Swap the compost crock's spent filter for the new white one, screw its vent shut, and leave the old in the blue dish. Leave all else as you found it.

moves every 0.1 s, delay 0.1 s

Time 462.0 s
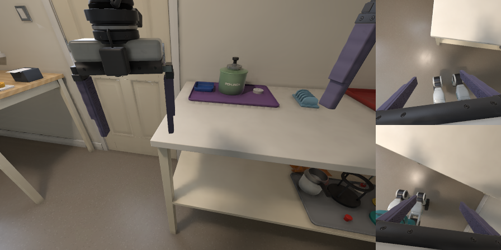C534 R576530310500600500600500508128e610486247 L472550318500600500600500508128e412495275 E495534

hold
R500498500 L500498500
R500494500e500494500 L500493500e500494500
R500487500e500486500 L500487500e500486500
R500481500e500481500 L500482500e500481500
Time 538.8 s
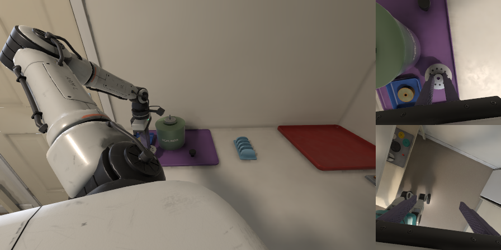C530 R594532169500600500528500404128e539487123 L452614391500600500501500400025e426508332 E573530

L502449502
L505451507e502490493
L510454512
L517461520
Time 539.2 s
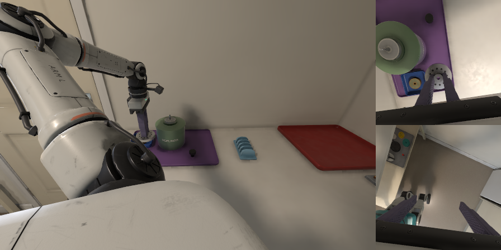C530 R594532169500600500528500404128e539487123 L453592392500600500501500400025e426501326 E573530

L523470528
L529483535
L531493539
L532500539
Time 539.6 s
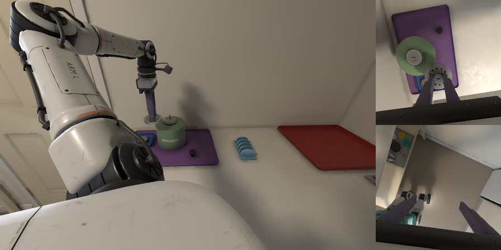C530 R594532169500600500528500404128e539487123 L462578404500600499500499400025e435501335 E573530

L531502537
L524505529
L516506520
L507503511
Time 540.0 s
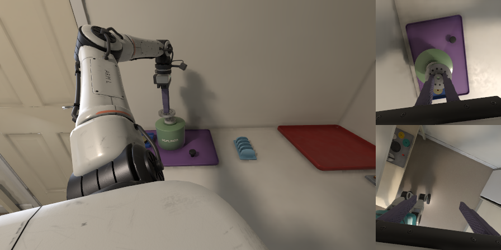C530 R594532169500600500528500404128e539487123 L475579418500600499501499400025e449509349 E573530

L502501504
hold
hold
L500505500
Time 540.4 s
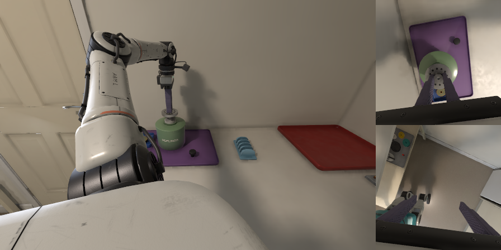C530 R594532169500600500528500404128e539487123 L477580421500600500501500400025e452511351 E573530

L500510500
L500513500
L500513500
L500513499
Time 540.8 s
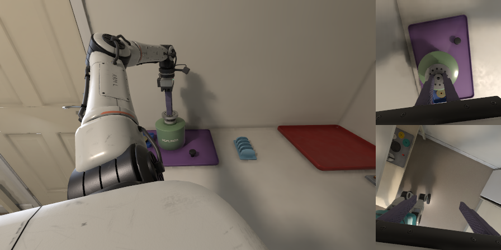C530 R594532169500600500528500404128e539487123 L477584421500600500501500400025e451512351 E573530

L500511500
L500506500
hold
hold
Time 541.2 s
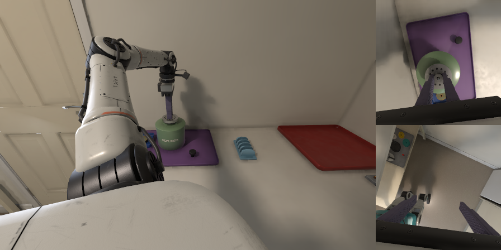C530 R594532169500600500528500404128e539487123 L477588421500600500501500400025e451513351 E573530

hold
hold
L500505500
L500509500500500500513
L500507500
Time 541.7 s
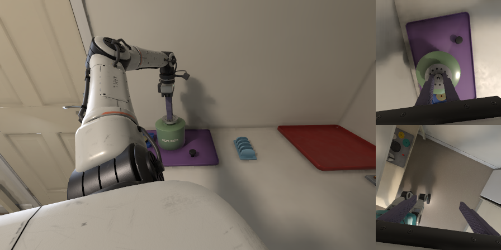C530 R594532169500600500528500404128e539487123 L477590421500600500501500400025e451513351 E573530

hold
hold
hold
hold
L500493500
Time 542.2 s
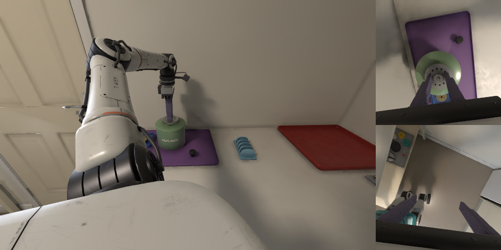C530 R594532169500600500528500404128e539487123 L477591421500600500501500400038e451514352 E573530

L500486500
L500482500
L502481498500500500516e499496498
L510484490
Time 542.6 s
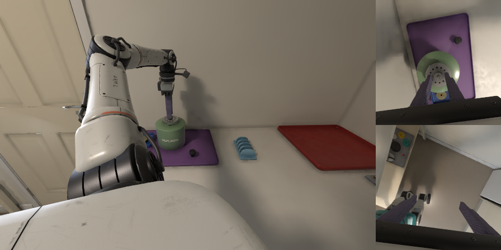C530 R594532169500600500528500404128e539487123 L477586421500600500501500400038e451512351 E573530

L520489481
L528495472
L533499467
L534504466
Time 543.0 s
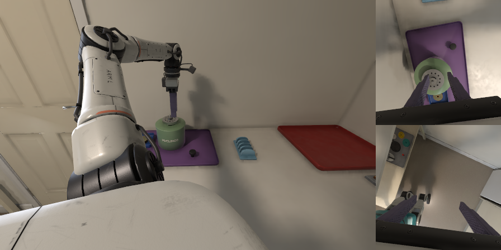C530 R594532169500600500528500404128e539487123 L485581414500600500501500400054e449507348 E573530

L533509468
L530520471
L526530475
L518539482
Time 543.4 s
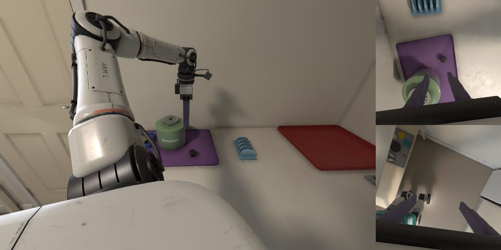C530 R594532169500600500528500404128e539487123 L499585400499600501501501400054e450502345 E573530

L511544489
L506547494e503519512
L503546497
L502537499
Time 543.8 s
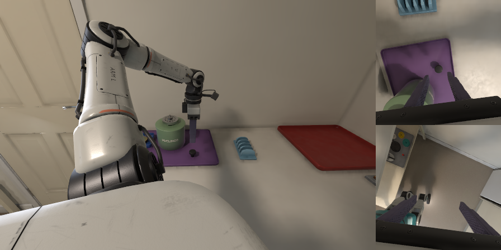C530 R594532169500600500528500404128e539487123 L505604394499600500501500400054e452507349 E573530

L500526500
L500513500
hold
hold
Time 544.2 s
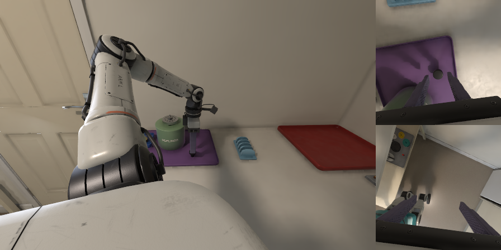C530 R594532169500600500528500404128e539487123 L505616393500600500501500400054e454513352 E573530

L500510500
L500521500
L500525500
L500521501
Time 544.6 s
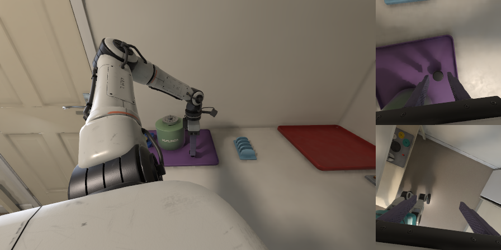C530 R594532169500600500528500404128e539487123 L505620393500600500501500400054e455515353 E573530

L500512500
L500504500
hold
L500500500500500500470
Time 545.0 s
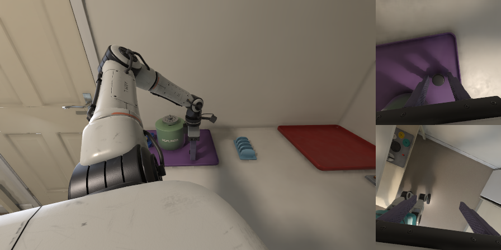C530 R594532169500600500528500404128e539487123 L505626394500600500501500400054e456518355 E573530

hold
hold
hold
hold
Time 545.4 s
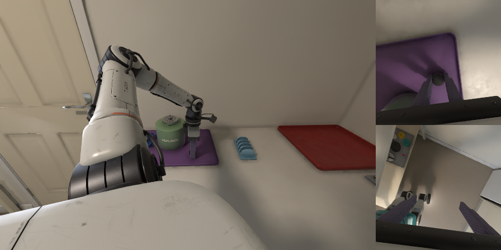C530 R594532169500600500528500404128e539487123 L505626394500600500501500400033e456518355 E573530

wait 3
L500487500500497500500
L500472500500493500500
L500459500500490500500
L500452500500488500500
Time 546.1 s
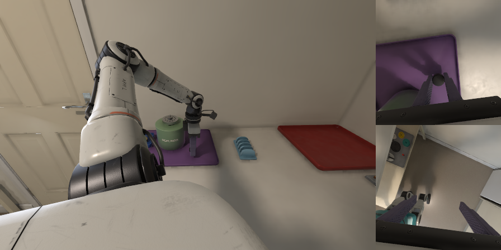C530 R594532169500600500528500404128e539487123 L505620394500600500506500400032e455514353 E573530

L500449500500487500500e494478486
L498449501499486500500
L494451506499485500500
L489454511500484500500
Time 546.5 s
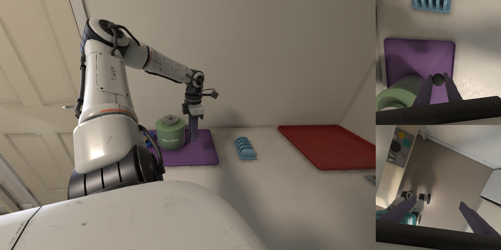C530 R594532169500600500528500404128e539487123 L505599394500600500525500403032e452504347 E573530

L482462518500484500500
L475470525500484500500
L468483531500485500500
L465493534500486501500
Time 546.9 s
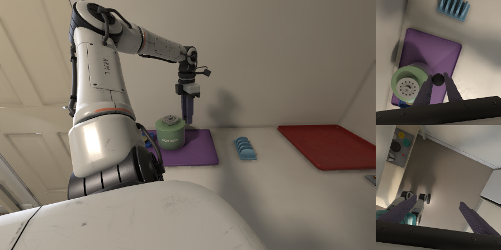C530 R594532169500600500528500404128e539487123 L496580403501600500550500414032e452499344 E573530

L464500535500486501500
L465502534500486501500
L473505527501490501500
L482506518501495501500
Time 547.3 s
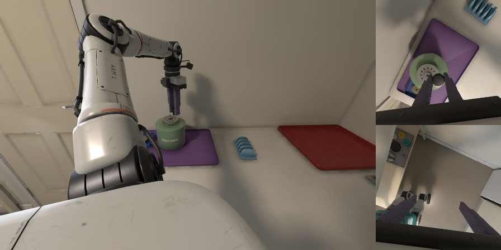C530 R594532169500600500528500404128e539487123 L482580416501600499566499424032e453504348 E573530

L491504509
hold
hold
L500500500
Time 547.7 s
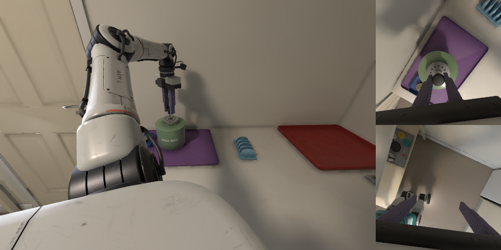C530 R594532169500600500528500404128e539487123 L477581421500600500569500427032e454508350 E573530

hold
L500504500
L500509500
L500511501
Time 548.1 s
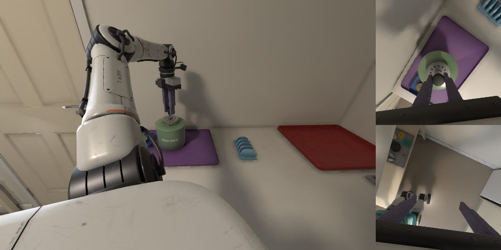C530 R594532169500600500528500404128e539487123 L477583421500600500569500427032e454508350 E573530

L500510501
hold
L500503500
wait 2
L500503500500523500500e494506501
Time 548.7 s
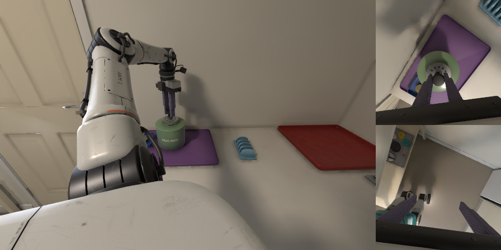C530 R594532169500600500528500404128e539487123 L477585422500600500569500427032e454509351 E573530

L500503500500546500500
L500503500500555500500
L500503500500556500500
L500503500500557500500
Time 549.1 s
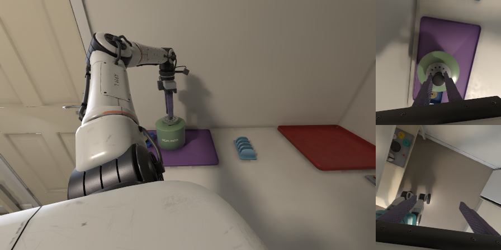C530 R594532169500600500528500404128e539487123 L477585422500600500522500402032e452512351 E573530

L500503500500557500500
L500503500500556500500
L500503500500556500500
L500503500500556500500
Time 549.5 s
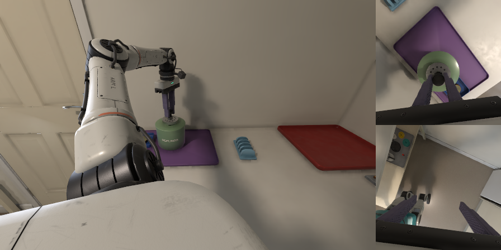C530 R594532169500600500528500404128e539487123 L477585422500600500442500419032e450515352 E573530

L500503500500556500500
L500503500500557500500
L500503500500557500500
L500503500500556500500
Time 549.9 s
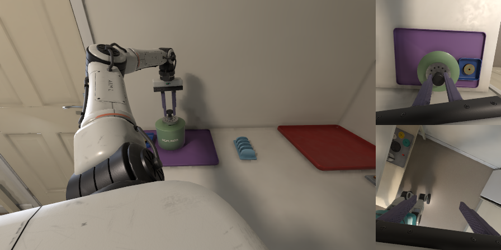C530 R594532169500600500528500404128e539487123 L477585422500600500401500489032e448517352 E573530

L500503500500556500500
L500503500500556501500e497509502
L500503500500556501500
L500503500500556500500
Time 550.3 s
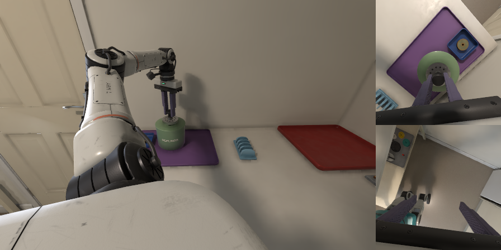C530 R594532169500600500528500404128e539487123 L477585422500600500425500566032e447520353 E573530

L500503500500557500500
L500503500500557501500
L500503500500556501500
L500503500500556500500
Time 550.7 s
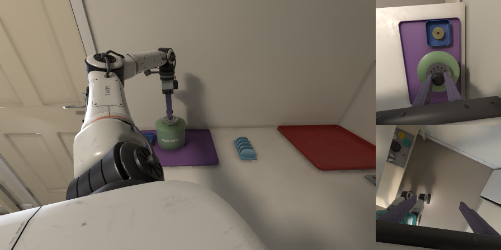C530 R594532169500600500528500404128e539487123 L477585422500600500499500600032e446522353 E573530

L500503500500556500500
L500503500500556500500
L500503500500557500500
L500503500500557500500
